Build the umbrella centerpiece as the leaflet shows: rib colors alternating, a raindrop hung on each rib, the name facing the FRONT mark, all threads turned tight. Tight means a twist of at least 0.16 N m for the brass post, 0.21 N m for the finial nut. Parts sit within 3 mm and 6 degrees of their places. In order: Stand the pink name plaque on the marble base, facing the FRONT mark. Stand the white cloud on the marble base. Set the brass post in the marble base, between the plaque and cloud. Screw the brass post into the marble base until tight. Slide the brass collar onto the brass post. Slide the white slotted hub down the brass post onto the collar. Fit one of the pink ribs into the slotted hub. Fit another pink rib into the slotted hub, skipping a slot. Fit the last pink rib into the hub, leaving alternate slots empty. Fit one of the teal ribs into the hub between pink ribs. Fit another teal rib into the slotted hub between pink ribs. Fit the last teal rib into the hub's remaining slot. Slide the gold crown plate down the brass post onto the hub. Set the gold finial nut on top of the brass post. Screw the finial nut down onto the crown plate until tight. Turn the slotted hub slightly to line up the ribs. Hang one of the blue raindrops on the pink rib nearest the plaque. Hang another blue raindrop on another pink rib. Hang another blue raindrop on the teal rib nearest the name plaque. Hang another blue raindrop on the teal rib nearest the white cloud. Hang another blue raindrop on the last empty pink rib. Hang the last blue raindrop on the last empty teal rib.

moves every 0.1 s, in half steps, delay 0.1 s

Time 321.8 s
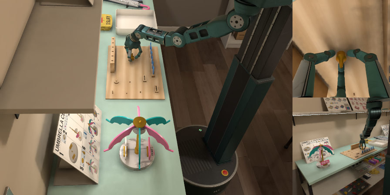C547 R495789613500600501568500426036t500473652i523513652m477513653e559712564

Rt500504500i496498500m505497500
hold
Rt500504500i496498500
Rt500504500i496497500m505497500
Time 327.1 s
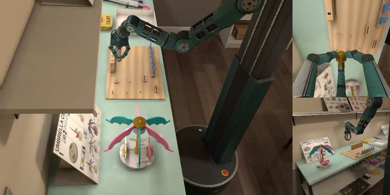C547 R478741549499600501588501453022t500480652i517510652m484509652e558699534

R512474372498480500500t500508496i490493495m510492494
R518474373498480500500t500509496i490492494m511492494
R524474374498480500500i490492494m511492494
R528474375500480500500t500508497i490493495m510492495
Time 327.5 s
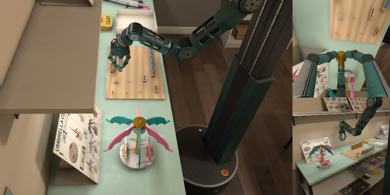C547 R481735523499600501594501466022t500480651i517510652m484509652e560701523

R534474376500480500500t500509497i490492495m511492494
R538474377500480500500t500508497i491493496m510492495
R542474377498480500500i491493496m510492495
R546472378498480500500i490493495m510492494
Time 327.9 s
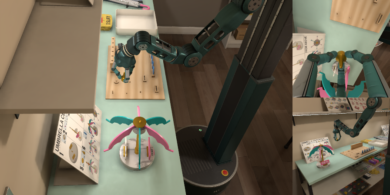C547 R488730497498600501598502479022t500480652i517510652m484509652e563702512

R548470380498478500500t500509496i489492494m511492494
R548472380500478498500t500508497i490492495m510492495
R548472380500480498500i490492495m510492495
R546474380500480500500i490492495m510492495
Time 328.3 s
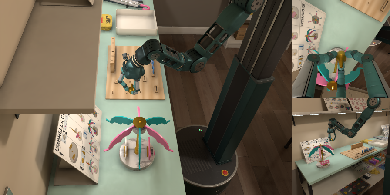C547 R498725473498600501600502494022t500480652i517510652m484509652e566701501

R544472378498480500500t500508496i490493495m510492494
R540474379498480500500i491493495m510492494
R531478384498482500500t500509496i490492495m511492494
R519484394500484500500t500508497i490492495m510492495
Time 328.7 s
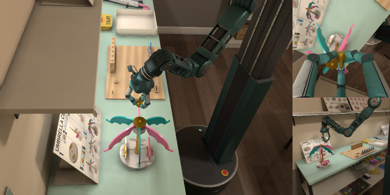C547 R507719448498600500600502508022t500480652i517510652m484509652e568696489

R505496424t500509496i490492494m511492494
R496508455498496500500t500510496i488491494m512491493
R495510483t500512495i486490493m514490492
Rt500508496i491492495m510492494
